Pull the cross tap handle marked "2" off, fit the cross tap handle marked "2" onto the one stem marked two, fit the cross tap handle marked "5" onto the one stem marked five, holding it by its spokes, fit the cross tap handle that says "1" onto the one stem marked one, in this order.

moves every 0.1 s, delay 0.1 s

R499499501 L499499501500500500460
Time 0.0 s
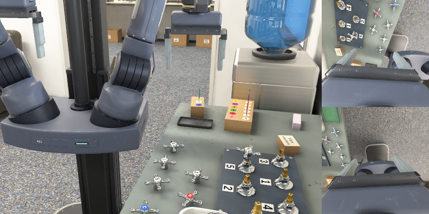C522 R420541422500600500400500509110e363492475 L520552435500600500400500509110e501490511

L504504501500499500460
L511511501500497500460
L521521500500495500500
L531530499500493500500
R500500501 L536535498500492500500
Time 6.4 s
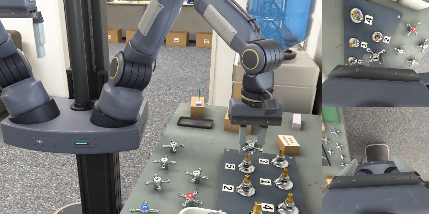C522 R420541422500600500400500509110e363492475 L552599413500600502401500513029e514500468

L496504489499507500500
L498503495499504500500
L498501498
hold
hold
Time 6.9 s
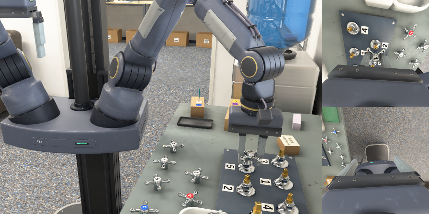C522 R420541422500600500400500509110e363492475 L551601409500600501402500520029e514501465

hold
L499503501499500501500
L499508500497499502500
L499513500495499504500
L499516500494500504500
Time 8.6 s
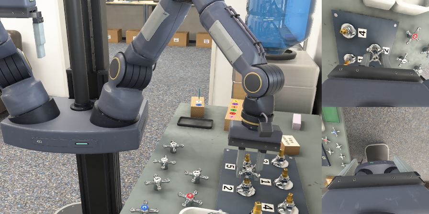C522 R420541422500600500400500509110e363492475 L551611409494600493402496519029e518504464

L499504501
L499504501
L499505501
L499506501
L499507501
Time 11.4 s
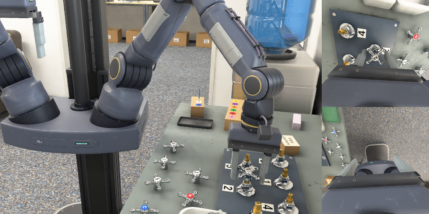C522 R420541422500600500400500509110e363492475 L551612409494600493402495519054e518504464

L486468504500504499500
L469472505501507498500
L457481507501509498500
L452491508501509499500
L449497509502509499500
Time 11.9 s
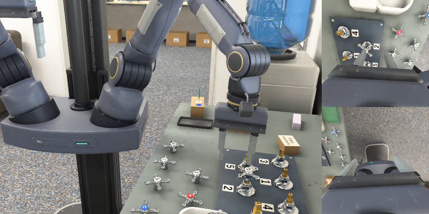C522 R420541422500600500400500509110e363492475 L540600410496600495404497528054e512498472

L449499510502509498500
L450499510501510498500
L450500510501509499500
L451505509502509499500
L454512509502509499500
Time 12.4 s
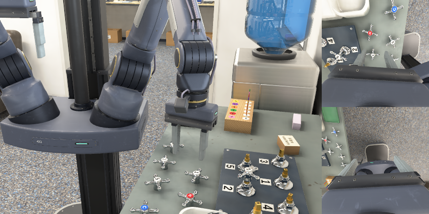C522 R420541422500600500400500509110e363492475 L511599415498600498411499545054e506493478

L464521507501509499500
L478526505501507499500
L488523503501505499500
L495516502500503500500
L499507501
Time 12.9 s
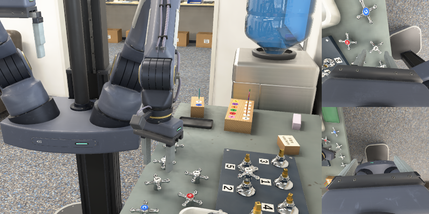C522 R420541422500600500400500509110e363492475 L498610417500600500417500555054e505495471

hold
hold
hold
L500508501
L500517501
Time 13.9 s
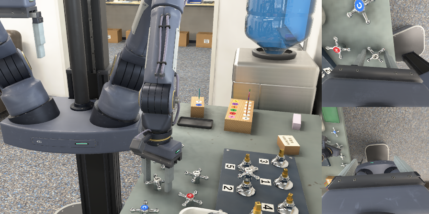C522 R420541422500600500400500509110e363492475 L498624417500600500417500556054e505500460

hold
L499499501
hold
L500499501500500500460
L500499501
hold
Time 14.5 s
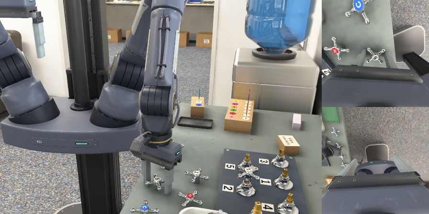C522 R420541422500600500400500509110e363492475 L498624417500600500417500556054e505500459

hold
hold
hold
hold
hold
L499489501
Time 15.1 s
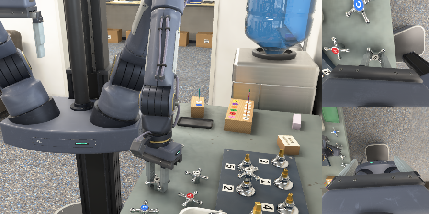C522 R420541422500600500400500509110e363492475 L498624417500600500417500556029e505500459

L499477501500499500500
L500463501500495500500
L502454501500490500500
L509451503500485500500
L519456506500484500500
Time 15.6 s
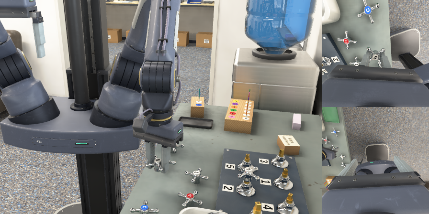C522 R420541422500600500400500509110e363492475 L498608417500600500412500548029e505495471

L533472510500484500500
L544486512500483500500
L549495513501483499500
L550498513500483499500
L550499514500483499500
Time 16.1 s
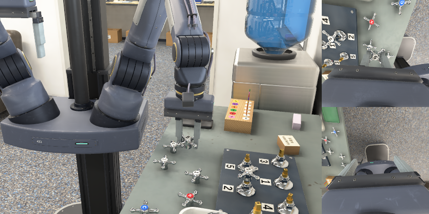C522 R420541422500600500400500509110e363492475 L522597424500600500401500515029e506492485

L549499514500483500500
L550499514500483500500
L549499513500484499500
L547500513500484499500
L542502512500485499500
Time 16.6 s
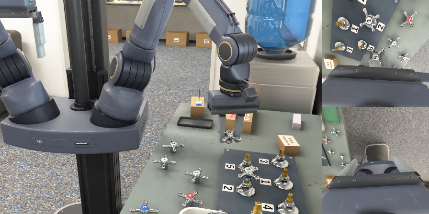C522 R420541422500600500400500509110e363492475 L545597430500600500401500487029e508493483

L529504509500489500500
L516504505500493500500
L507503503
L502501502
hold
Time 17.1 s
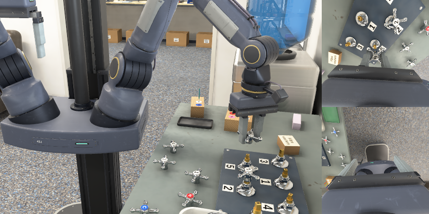C522 R420541422500600500400500509110e363492475 L557600433500600500404500473029e511495478

hold
hold
L500499499493500498500
L500499498487500497500
L500498500490500498500
L499498501496500499500
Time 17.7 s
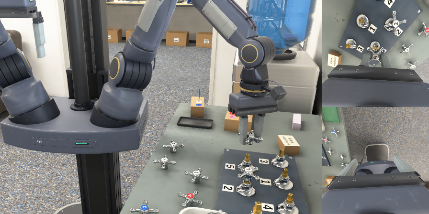C522 R420541422500600500400500509110e363492475 L557600433502599489404499473029e510494482

hold
hold
hold
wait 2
L499503501
L499508501
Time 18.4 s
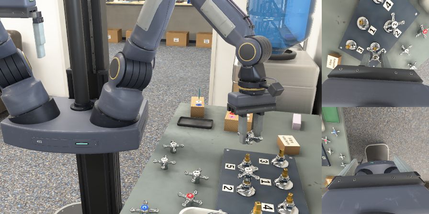C522 R420541422500600500400500509110e363492475 L557600433503599488404500473029e510494482

L499514501
L499516501
L499514501
L500508501500500500500
L500505501
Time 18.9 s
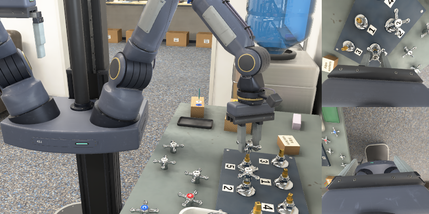C522 R420541422500600500400500509110e363492475 L557607433503599488404499473029e513496478

L499503501
L499503501
L499503501
L499502501
hold
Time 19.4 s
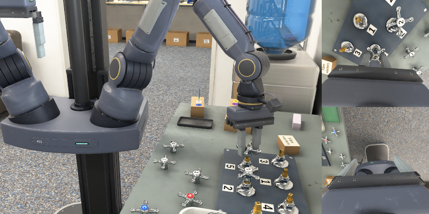C522 R420541422500600500400500509110e363492475 L557609433503599488404499473029e513497477

hold
hold
L499502501
L499503501
L499504501
L499505501
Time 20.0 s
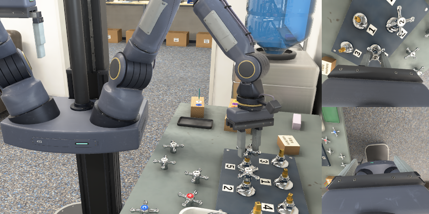C522 R420541422500600500400500509110e363492475 L557610433503599488404499473029e514497476

L499506501
L499506501
L499499501
hold
hold
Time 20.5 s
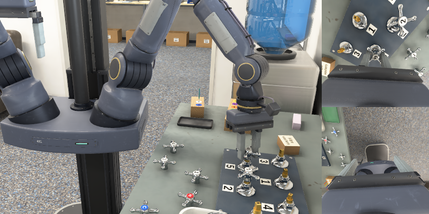C522 R420541422500600500400500509110e363492475 L557612433503599488404500473029e514497476

hold
hold
hold
hold
L499498501
L499497501
hold
hold
L499498501
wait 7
L499499501500500500525
hold
hold
hold
hold
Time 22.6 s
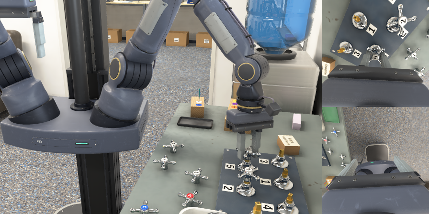C522 R420541422500600500400500509110e363492475 L557612433503599488404499473029e514497476

hold
hold
hold
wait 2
L499486502
L496473502
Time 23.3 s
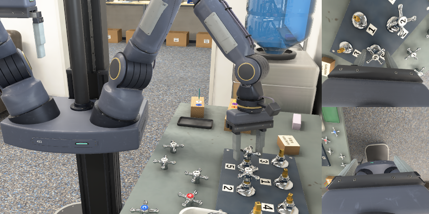C522 R420541422500600500400500509110e363492475 L557610433503599488404499473054e513497477

L482468498501499500500
L467473493503497501500
L456483489504497501500
L450493488505497501500
L448503489505497502500
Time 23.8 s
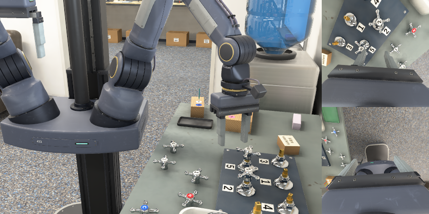C522 R420541422500600500400500509110e363492475 L540599428502600493405500469054e507492485

L451510490504497502500
L461520493503497501500
L475526496503498501500
L487524498502499501500
L495516500
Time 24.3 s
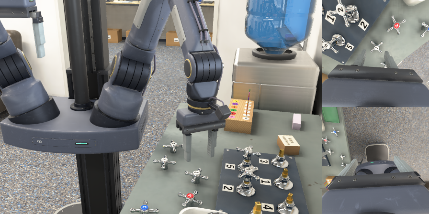C522 R420541422500600500400500509110e363492475 L523608425500600500406500466054e507493479

L499508501500499500500
hold
hold
hold
L499507501
L499517501
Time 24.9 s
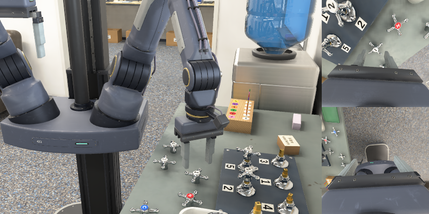C522 R420541422500600500400500509110e363492475 L523612424500600500406500465054e508495474

L499524501
L499524501
L499519501
L500512501
L500505501
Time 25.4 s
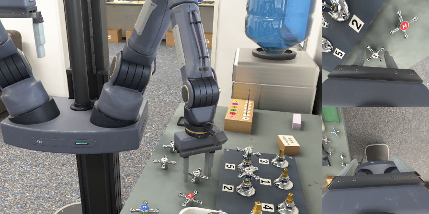C522 R420541422500600500400500509110e363492475 L523622424500600500406500465054e509498466

hold
hold
hold
L499499501500500500460
hold
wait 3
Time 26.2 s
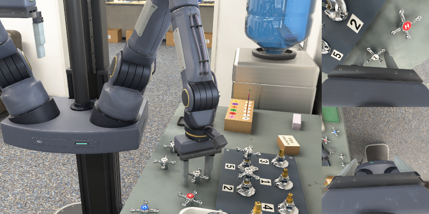C522 R420541422500600500400500509110e363492475 L523624424500600500406500465042e510499465

hold
hold
hold
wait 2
L500488501
L500476501
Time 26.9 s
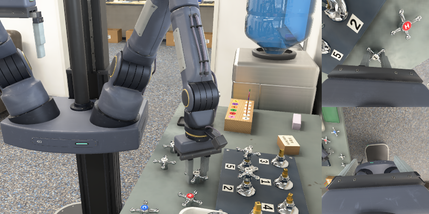C522 R420541422500600500400500509110e363492475 L523624424500600500406500465029e510499465

L500461501500498500500
L501452500500495500500
L511451498500493500500
L524458497500492500500
L538473494500492500500
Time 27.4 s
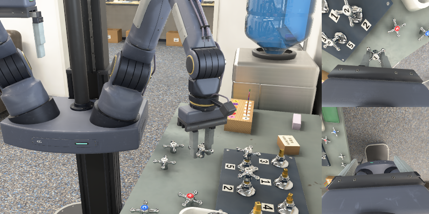C522 R420541422500600500400500509110e363492475 L528600424500600500410500456029e506493481

L548487492500492500500
L551497492500492500500
L553499491500492500500
L552499492500493499500
L552499492500493499500
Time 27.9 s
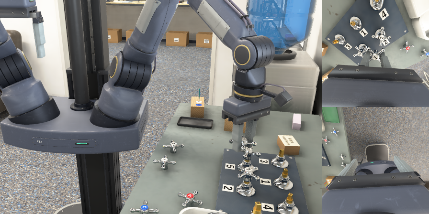C522 R420541422500600500400500509110e363492475 L555597419499600501417500444029e512498470

L550500492499492499500
L546502493499493500500
L531503495500495500500
L517504498500497499500
L508503499
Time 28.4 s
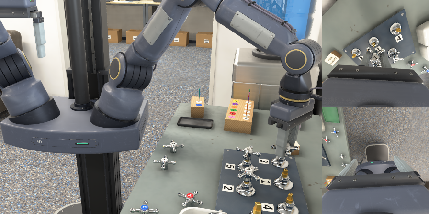C522 R420541422500600500400500509110e363492475 L574599416499600500423499436029e519506462

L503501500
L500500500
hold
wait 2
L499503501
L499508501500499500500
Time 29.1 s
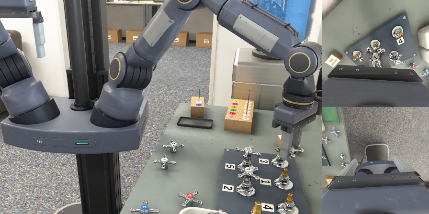C522 R420541422500600500400500509110e363492475 L576600415500600500424500435029e521508460

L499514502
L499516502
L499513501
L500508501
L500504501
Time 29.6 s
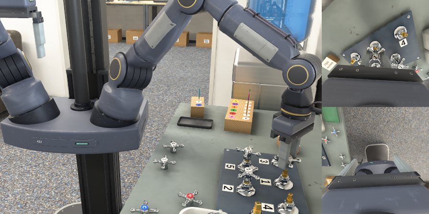C522 R420541422500600500400500509110e363492475 L576607415500600500424500435029e522510458

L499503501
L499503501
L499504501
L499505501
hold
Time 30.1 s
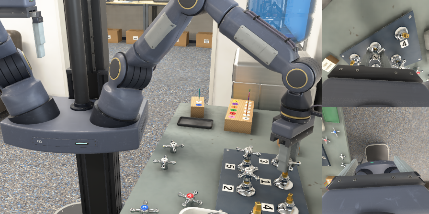C522 R420541422500600500400500509110e363492475 L576608415500600500424500435029e522511458

hold
L499501501
L499498501499500499500
L499497500494500495500
L500497500490500491500
L499498501492500493500
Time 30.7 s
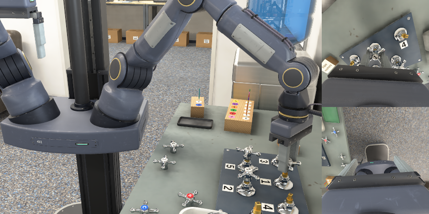C522 R420541421500600500400500509110e363492475 L576608415505600495424500435029e521509459

L499501501
L499503500
L500503501
L499502501
hold
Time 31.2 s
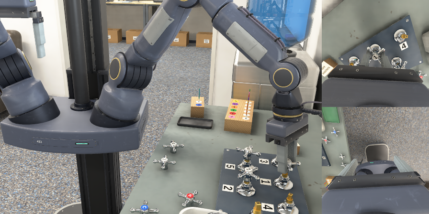C522 R420541422500600500400500509110e363492475 L576609415509599490424500435029e520507462

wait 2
L499501501
L499502501
L499504501
L499504501
L499506501
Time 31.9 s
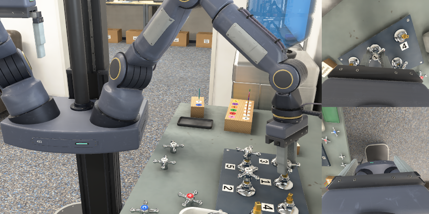C522 R420541422500600500400500509110e363492475 L576610415509599490424500435029e521507461

L499507501
L499506501
L499505501
L499506501
L500499501
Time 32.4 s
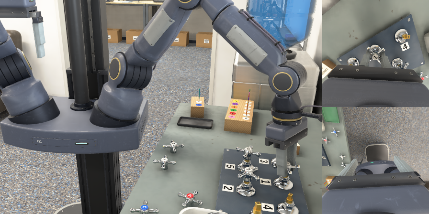C522 R420541422500600500400500509110e363492475 L576611415509599490424500435029e521508461

L499499501
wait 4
L499498501
L499497501
hold
hold
